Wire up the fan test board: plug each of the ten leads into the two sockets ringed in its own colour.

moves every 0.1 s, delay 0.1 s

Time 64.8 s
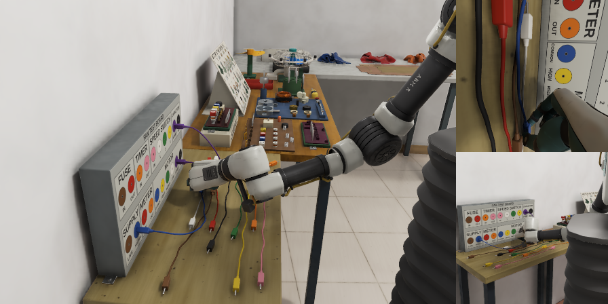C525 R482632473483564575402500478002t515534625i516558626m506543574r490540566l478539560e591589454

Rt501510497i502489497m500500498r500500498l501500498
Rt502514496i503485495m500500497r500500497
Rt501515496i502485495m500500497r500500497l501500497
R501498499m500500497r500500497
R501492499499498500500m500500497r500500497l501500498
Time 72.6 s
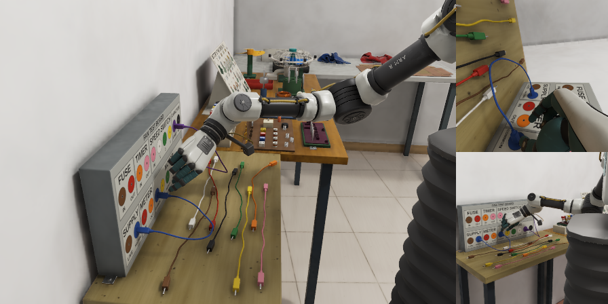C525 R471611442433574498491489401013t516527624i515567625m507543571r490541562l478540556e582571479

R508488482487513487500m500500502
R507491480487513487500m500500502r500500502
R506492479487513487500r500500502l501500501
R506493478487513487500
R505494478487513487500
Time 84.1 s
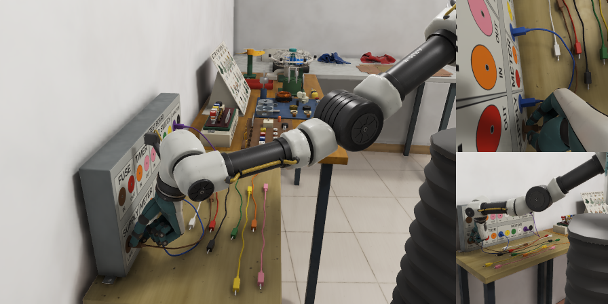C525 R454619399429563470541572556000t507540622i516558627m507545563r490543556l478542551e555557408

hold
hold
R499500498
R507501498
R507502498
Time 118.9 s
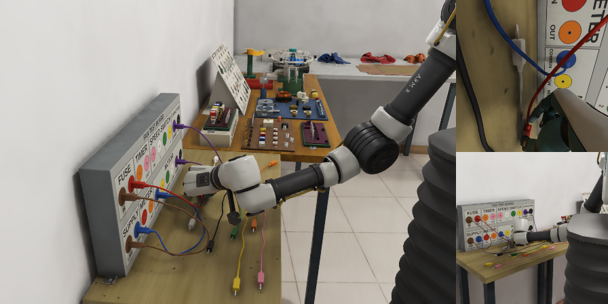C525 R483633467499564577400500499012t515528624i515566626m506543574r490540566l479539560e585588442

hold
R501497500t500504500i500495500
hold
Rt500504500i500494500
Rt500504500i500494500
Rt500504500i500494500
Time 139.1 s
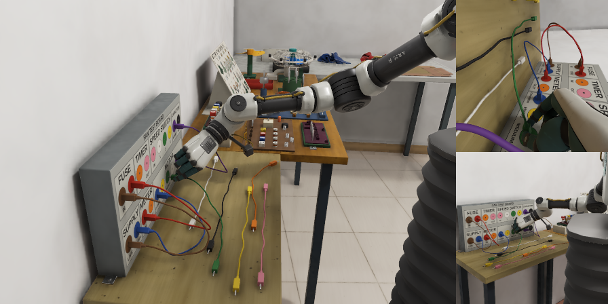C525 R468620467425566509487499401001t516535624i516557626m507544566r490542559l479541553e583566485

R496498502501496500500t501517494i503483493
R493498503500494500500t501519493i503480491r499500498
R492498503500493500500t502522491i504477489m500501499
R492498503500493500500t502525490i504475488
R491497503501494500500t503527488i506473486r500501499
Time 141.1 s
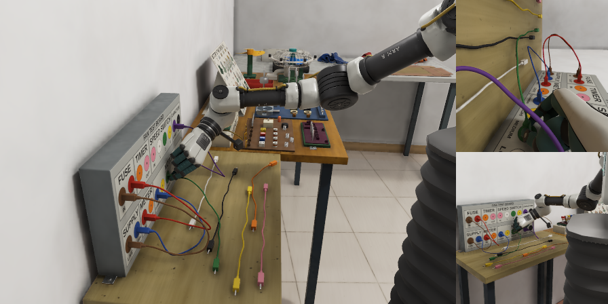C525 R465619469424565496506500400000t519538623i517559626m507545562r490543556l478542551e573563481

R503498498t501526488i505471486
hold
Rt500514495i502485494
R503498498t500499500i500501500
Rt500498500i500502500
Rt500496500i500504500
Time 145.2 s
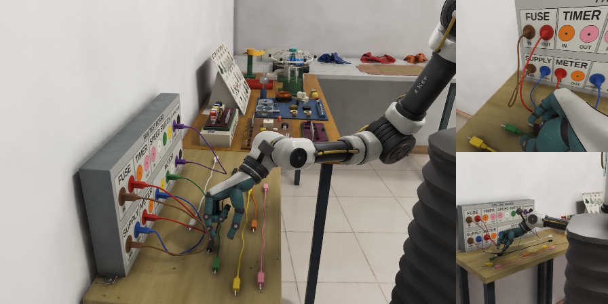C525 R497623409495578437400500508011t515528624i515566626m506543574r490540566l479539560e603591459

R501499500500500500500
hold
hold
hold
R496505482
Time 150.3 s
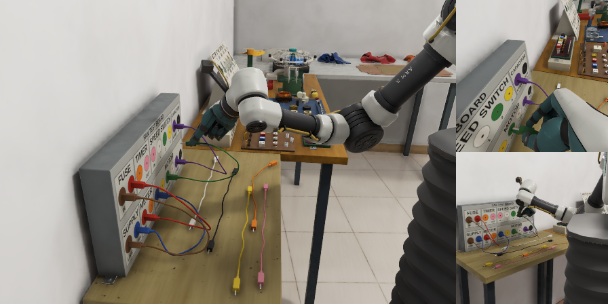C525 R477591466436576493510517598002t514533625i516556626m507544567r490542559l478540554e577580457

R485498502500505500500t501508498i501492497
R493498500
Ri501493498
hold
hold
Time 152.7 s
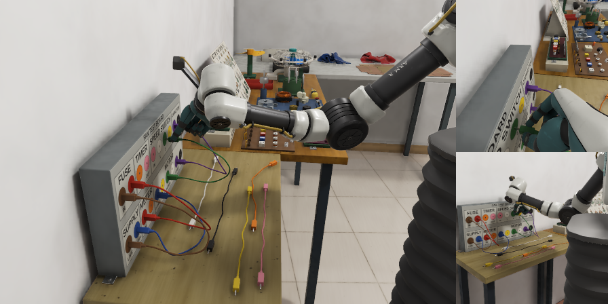C525 R468591469438578500521517596001t514534624i516556626m507544565r490542558l478541553e569576450

R498498499500501500500t505531487i506469484m500500499r500500499l500500499
R495498498500504499500m500501499
R493498497500507499500m500501498r500501498
R491498496500508499500
R490499496500508499500
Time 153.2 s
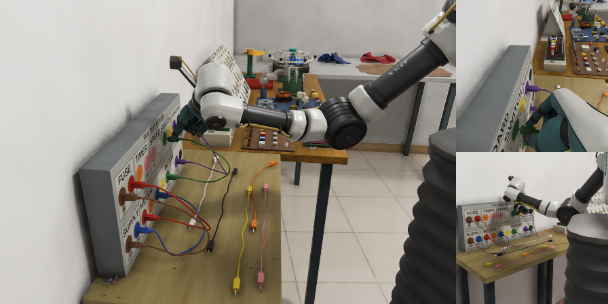C525 R467591469439579504527517595000t512536624i516556626m507545563r490543556l478541552e565574446

R490498497500507499500
R488499497499507499500
R487500497499506500500t509528488l501501499
R486500496499505500500t508528487
R487500496500505500500
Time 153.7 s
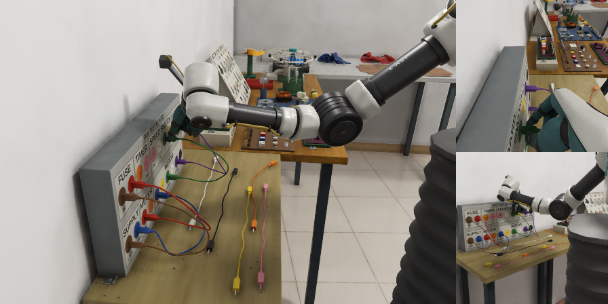C525 R464591468441580510539517591000t509537624i516556626m507545563r490543556l478542551e559569440

R487499496500504500500
hold
hold
hold
hold
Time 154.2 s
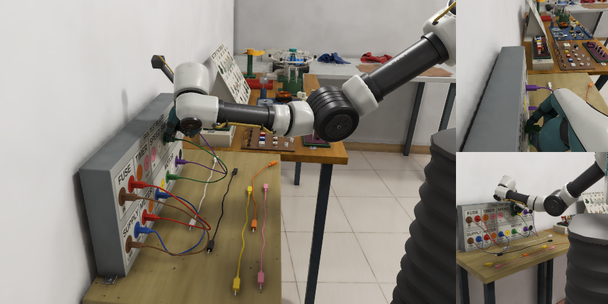C525 R463591468443581513544516589000t505541622i516558627m507545563r490543556l478542551e556566438

R500500499
R507501500
R508501500
hold
Ri506469484
hold
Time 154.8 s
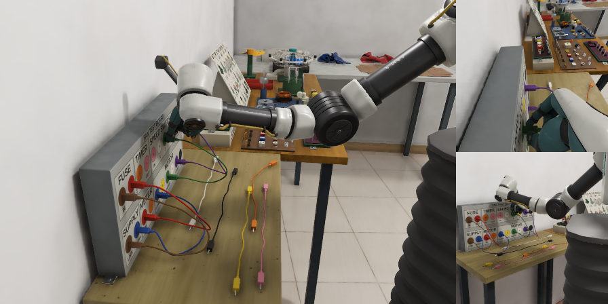C525 R464591468442580513543517589000t508538623i516557626m507545563r490543556l478542551e559569440

hold
R502499499t504514495i502484494
Rt500501500i500501500
Rt500498500i500502500
R505499499t501497500i500504500
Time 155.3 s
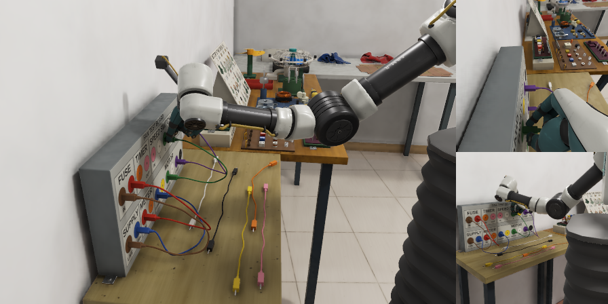C525 R464591468442580513542517589001t507536623i516559627m507545563r490543556l478542551e559569440

R509495499500499500500t502491500i499510499m500500502r500499502l500499501
R516489500500497501500t505490501i499510499m500498506r500500504l501497503
R526485499501494502500t505495501i499505499m500499504r500499504l500499504
R536486496501490502500t504499501i499500500m500499506r500497504l500499503
R543490492501485503500m500500505r500497504l500499505
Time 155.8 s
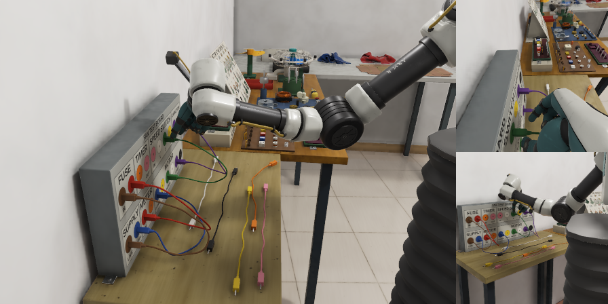C525 R473587468440579509536517592013t513527624i515568625m507544568r490541561l478540555e567575446

R547495489501481503500t502501500i500498500m500500505r500499505
R546500487501479503500l500500504
R545504485501478503500t501500500m499500502
R541506484501477503500
R538509483501477502500m500500501
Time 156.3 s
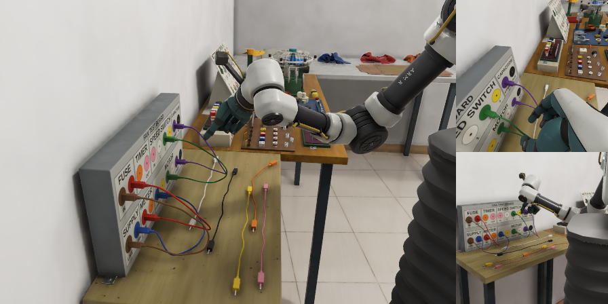C525 R493588461436576490503516599012t515528624i515566626m506543574r490540566l478539560e590584465

R533512482500478501500
R529516482500478501500
R524520482499478501500
R519524483499478502500
R514527483499478502500
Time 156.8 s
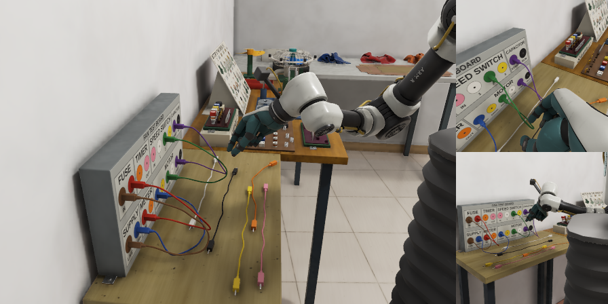C525 R506596452442575468468516594012t515528624i515566626m507543574r490540566l478539560e609581481

R510529485500478502500
R506529486500478501500
R502530487500478501500
R496530487500478501500
R491529488500478502500
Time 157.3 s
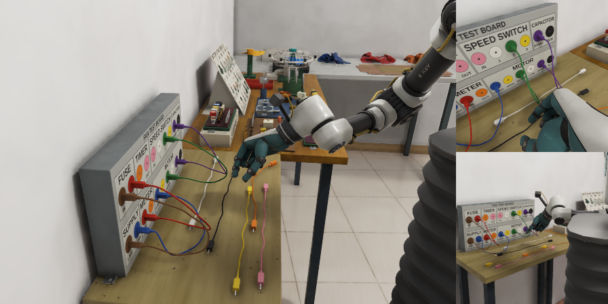C525 R509611445455574449437515576012t515528624i515566626m507543574r490540566l478539560e618576488

R484526490500478502500
R478524492500478503500
R472520496501478503500
R468516501501478503500
R465509506501480504500
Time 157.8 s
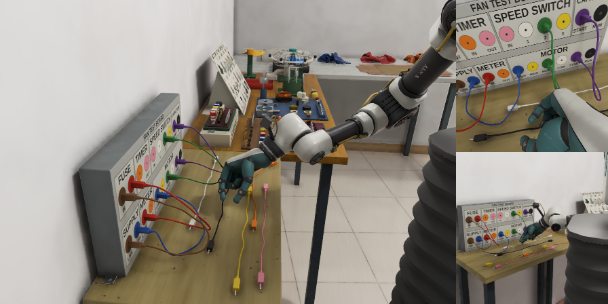C525 R500622442473573437414511549012t515528624i515566626m507543574r490540566l478539560e611577486

R465503510501481505500
R469499510501483505500
R472497509501485506500
R478499503500486506500
R483500497500487506500
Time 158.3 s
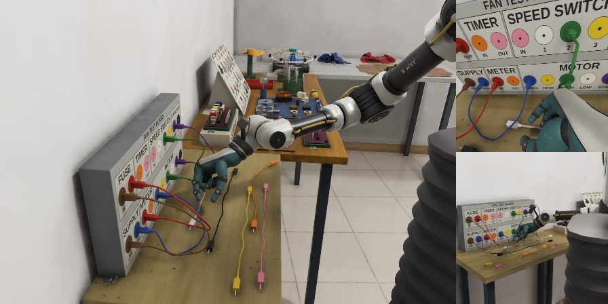C525 R486623447485571431403503524012t515528624i515566626m507543574r490540566l478539560e596574485

R491500495500491504500
hold
hold
hold
R496505482500502500500
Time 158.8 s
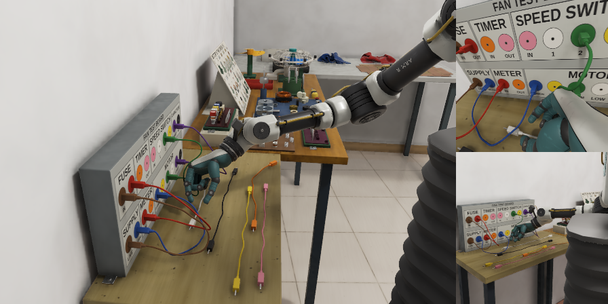C525 R483624446488571430401500517012t515528624i515566626m507543574r490540566l478539560e592573484

R492512467500503500500
R491516465500503500500
R494515479
R498514492
R500512498
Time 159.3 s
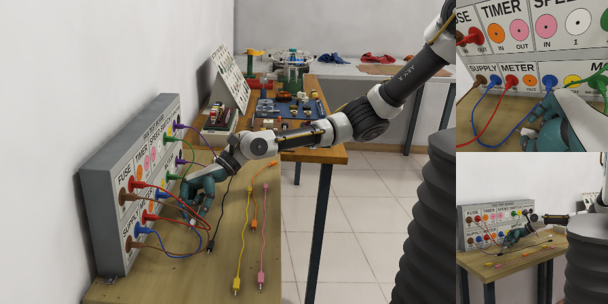C525 R480630435486571431402500520012t515528624i515566626m507543574r490540566l478539560e590581471

hold
hold
hold
Rt499505500i500495500
hold
Rt500504500i501494500
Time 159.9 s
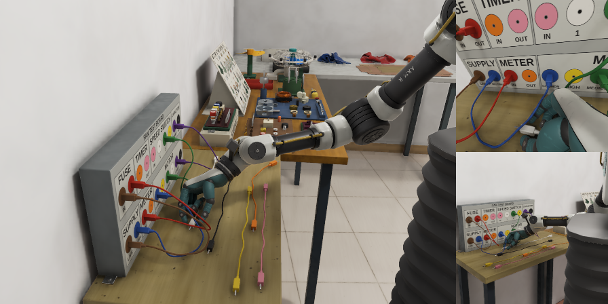C525 R480632435486571431402500520008t515530624i515563626m507543574r490540566l478539560e590582470

Rt500504500i501494500
Rt500504500i501494500
R501499499t500504500i501494500
R501499499t500504499i501495498
Rt500510497i501489496m500500498r500500498l501500498
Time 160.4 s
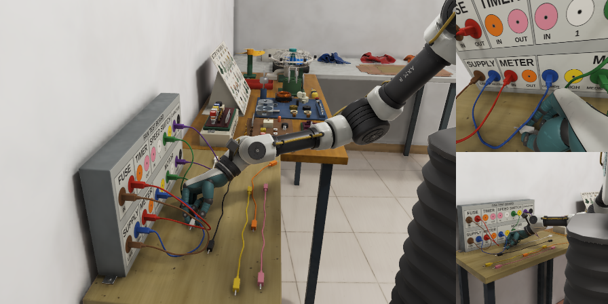C525 R480632435486571431402500520002t515534625i516558627m506543574r490540566l478539560e590582470

Rt501514496i502485495m500500497r500500497
Rm500500497l501500497
Rt500512496i502488496m500500497r500500497
R501498499500501500500m500500497r500500497l500500498
R502492499501504499500t501513496i502487495m500500497r500500497l500500498
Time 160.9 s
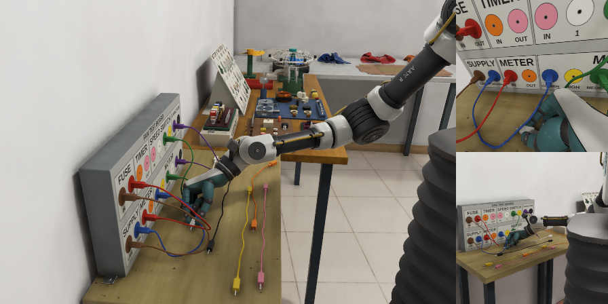C525 R480632435486571431402500520001t515534625i516556626m507544570r490540562l479539556e590582470

R503485499501507499500t500509498i501491497m500500497r500500497l500500498
R506481498501511500500t500508498i501493498m500500497r499501498l500501498
R510482496501515501500m500501498
R516485494500518501500i501492498r500502500
R520486493499520501500t502510498i502490497r500501500
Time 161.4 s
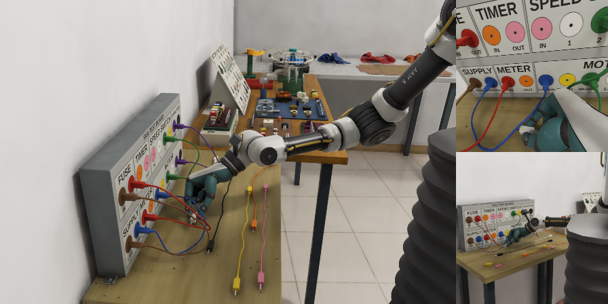C525 R482627435476572435406500535001t514534625i516557626m507544566r490541559l478540554e598585469

R524486493499521502500t502511497i502489496m500500499r500501499l500501499
R525484495500521502500t502512497i502487496m500500498r500501498l500501498
R524481498501521502500t502514496i502486495
R521477501502522502500t502515496
R516473504503522503500i503485495m500500499r499501499l500500499
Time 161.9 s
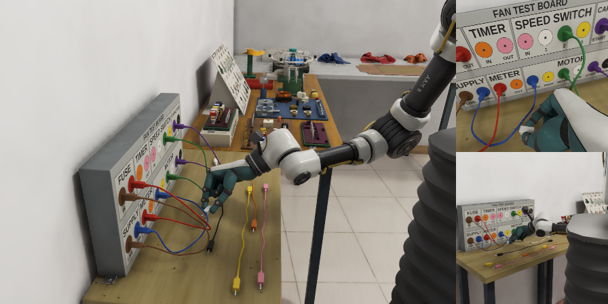C525 R492620433454571447423498564001t514534625i516556626m507545564r490543557l478542552e612591463

R510471505503522503500t502515495
R505469506503521503500
R500468506503521502500
R496467507503522501500
R492467508503522501500
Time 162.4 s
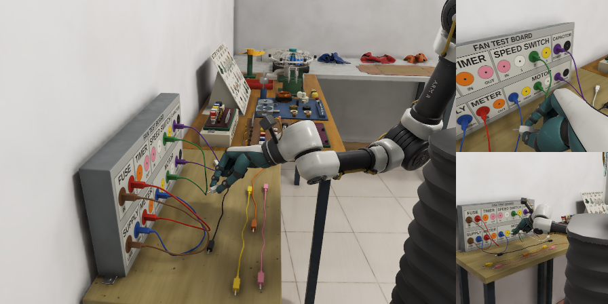C525 R495606437436571470450492586001t514535625i517557627m507545563r489543556l478542551e612594452

R488468509504521501500
R485469511504521501500
R482473513503521501500t503512497i501487495
R479478515503522501500t502508498i500490497
R475486518503522501500t502507498i500492497m500500501r500499501l501500501
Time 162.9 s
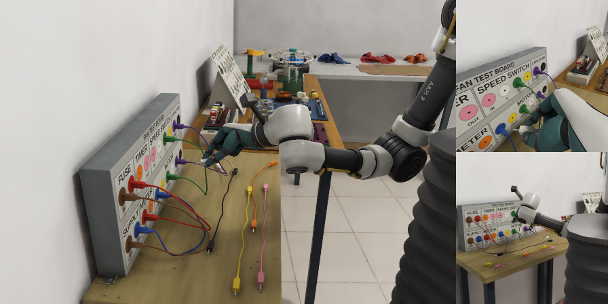C525 R488593444429570497483487598001t514534625i517556627m507545563r489543556l478542551e596593440

R471492520503521501500m500500502r500499502l501499502
R470498519502518501500m500500503
R470501516502515500500r500499502
R475501510501511500500
R480501506501507500500
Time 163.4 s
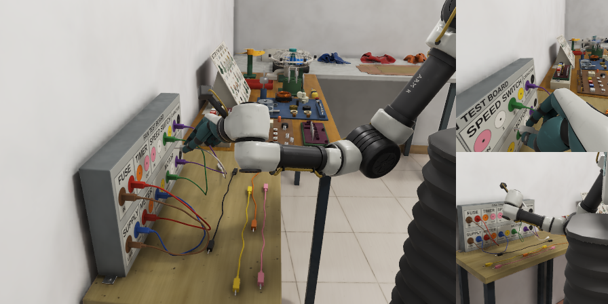C525 R474591454431570521512483598002t515534625i516557626m507545566r490542559l478540553e578585435

R490499502
hold
hold
R501498500
hold
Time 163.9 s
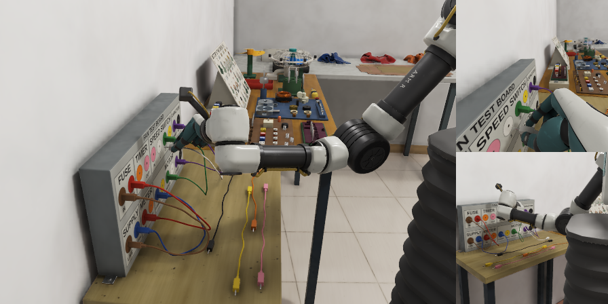C525 R470591455432569524517482597002t515534625i516557626m507545566r490541559l478540553e575583434

R499498500
R496498501
R494498502500500501500
R494498502
R495498501
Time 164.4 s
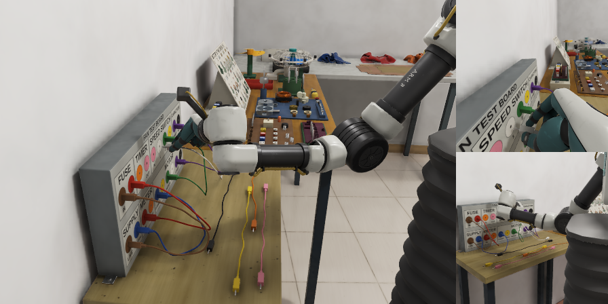C525 R468592456432569524517483597002t515534625i516557626m507545566r490541559l478540553e573582434

R495497500
R496497500
hold
Rt502509498i501490497l500500501
Rt502510497i501489496r500501499l501500500
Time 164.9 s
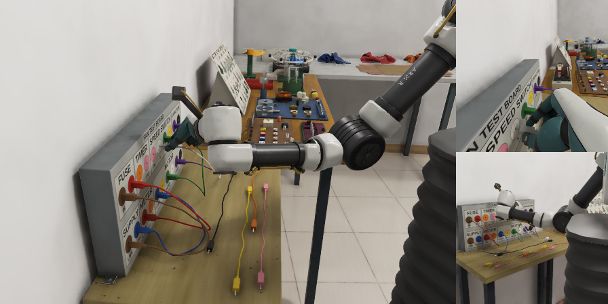C525 R467591456432569524517483597001t514534625i516557626m507545566r490541559l478540553e572581433

Rt502512497i502488496m500500498r500501498l500501499
Rt503515495i503484494
R500499499t504524491i504476490m500500499
R499499498t505532486i506469484m500500499
R497499498500503501500i506468483r500500499l501500499
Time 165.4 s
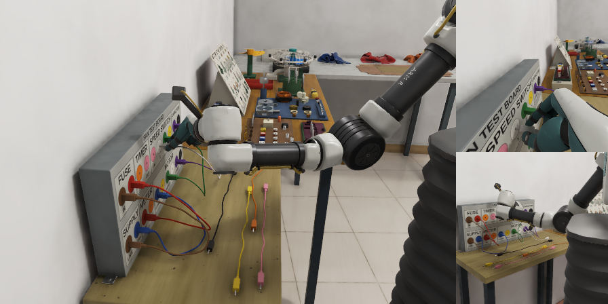C525 R466591456432569524517483597000t514536625i517556626m507545564r490542557l478541552e572581433

R494499497500505501500m500500499
R492499497500507501500i506468484m500500499r500501499
R490500496500508501500
R490500496500508502500
R489500496500507502500t509529487r500500499
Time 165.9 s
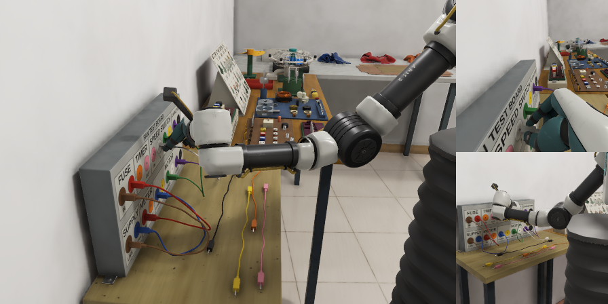C525 R464591456434568532528483594000t511537624i516557627m507545563r490543557l479541551e566576429

R488501497500506502500
R487501497500506501500
R487501497500505501500t507529487
R486501497500504501500
R487501498
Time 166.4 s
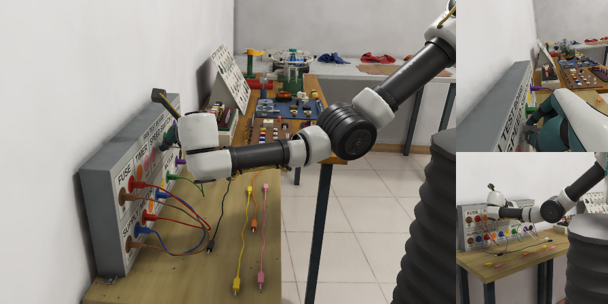C525 R462591455437566539538483591000t509540623i515559627m507545563r490543556l479541551e560570424

hold
R490502499499499501500
hold
hold
R500501500
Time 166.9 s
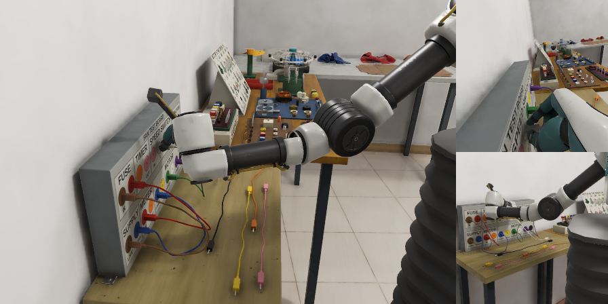C525 R462591455437566540540483590000t507541622i515559627m507545563r490543556l479541551e559569424

R507501501
R508501502
Rt508526488
hold
hold
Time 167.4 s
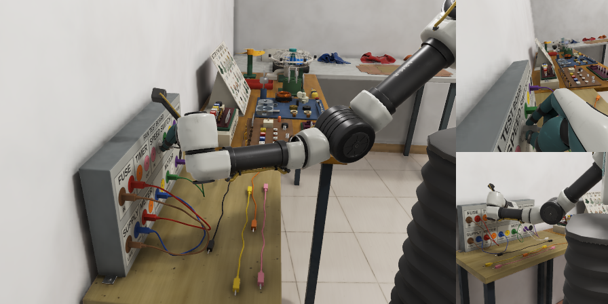C525 R463591455436566539538484591000t510539623i516558627m507545563r490543556l479541551e562572426

Rt504515495i503482494
R502500500t500501500i500501500
Rt500499500i499503500
R504499499t500497500i498504500
R509494498501499499500t501490500i498510499m500499503r500499502l500499502
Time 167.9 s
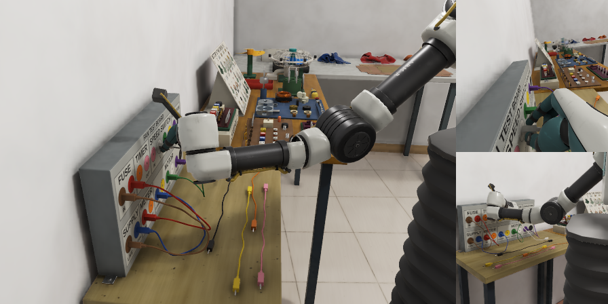C525 R463592456436566539538483591002t510535624i516561627m507545563r490543556l479541551e562573426

R514488497502498497500t504489500i499509498m500499505r500500504l501497503
R522483496504495494500t504494500i499504498m500500503r500499503l500498505
R530482497506493491500t503499500m500500506r500498506
R534485501507490487500i500498500l500499503
R533489506508489485500m499500505r500499505l501500502
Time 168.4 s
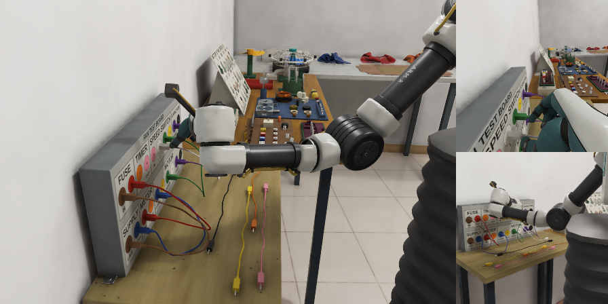C525 R474586455440571538528474592013t514527624i515567625m507544571r490540563l478539557e571580429

R531494510509489484500r500500502l501500502
R528497513509489484500t501500500m500500502r500500502
R526498516509489484500r500500501l500500501
R523499518509488484500m500500501l500501501
R521501519509488484500
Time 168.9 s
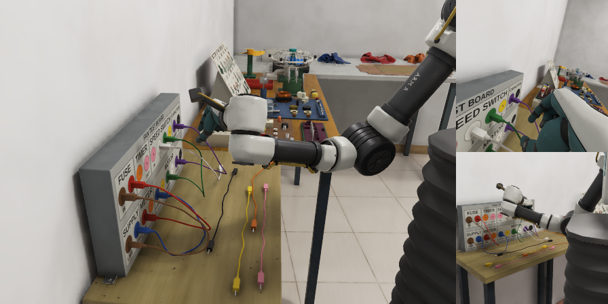C525 R487585461453580538501457590012t515527624i515566625m506543574r490540566l479539559e581587439

R519503519509488484500
R517504521509489484500
R515505522509489484500
R513507522509488484500
R512509522509488484500
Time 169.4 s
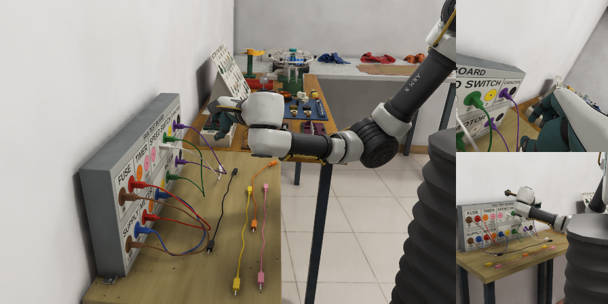C525 R495588471468585542472449581012t515527624i515566625m506543574r490540566l479539559e590588453

R510511522509488484500
R509512523508489484500
R507514523508489484500
R506515522508488484500
R504516521509488484500
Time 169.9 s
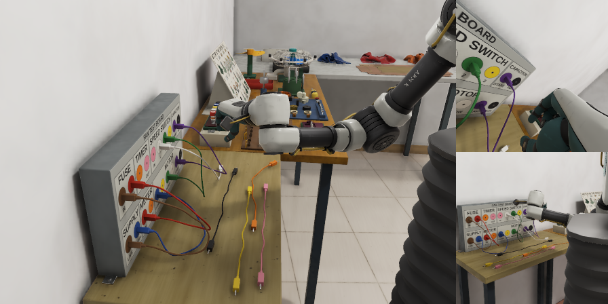C525 R499595482482585549444450566012t515527624i515566625m506543574r490540566l479539559e596585469

R503515520509488484500
R502516520509488485500
R502517520508488485500
R501518519508488484500
R499518517508488484500
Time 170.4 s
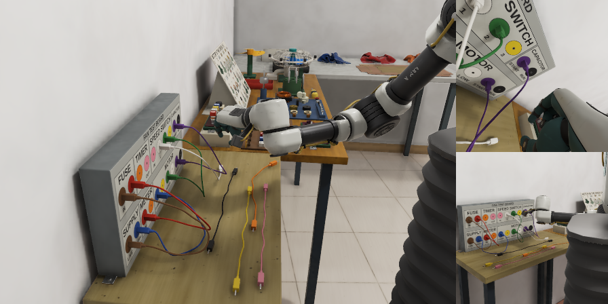C525 R501604493493582557421460547012t515527624i515566625m506543574r490540566l479539559e600580479

R497518515509488484500
R496519513508488484500
R494518510508489484500
R493518508508488484500
R492519505508488485500
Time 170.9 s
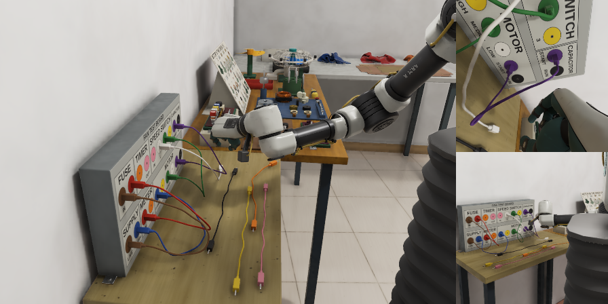C525 R499613499502574567406479526012t515527624i515566625m506543574r490540566l479539559e599579480

R492520503509488485500
R494521501508488485500
R496521499507489486500
R498513499505492491500
R500505499
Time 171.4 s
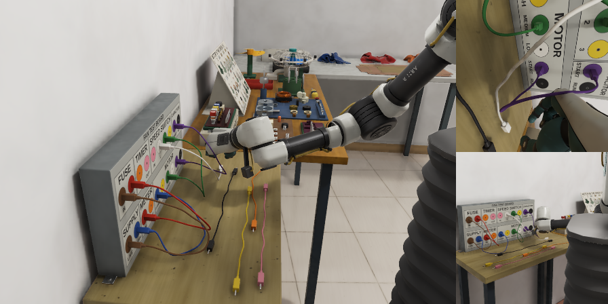C525 R496622501505565576400499507012t515527624i515566625m506543574r490540566l479539559e596582474

hold
hold
R501507507499497500500
R501517513500494500500
R502522513500494500500
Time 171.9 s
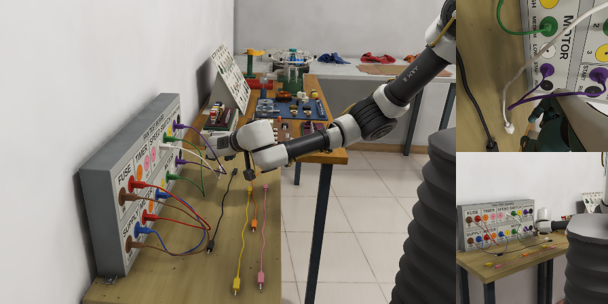C525 R496625503502564576400500503012t515527624i515566625m506543574r490540566l479539559e598581476

R502519506500497500500
R501514500
R500511498
R500506499
hold
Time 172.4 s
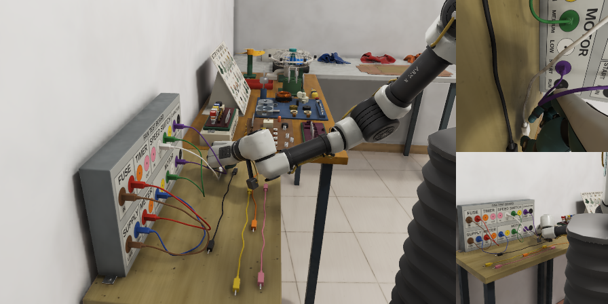C525 R496633505500564576400500500012t515527624i515566625m506543574r490540566l479539559e598582474

hold
hold
R501497499t500503500i500496500
hold
Rt500503500i500495500
R500499499t500503500i500495500
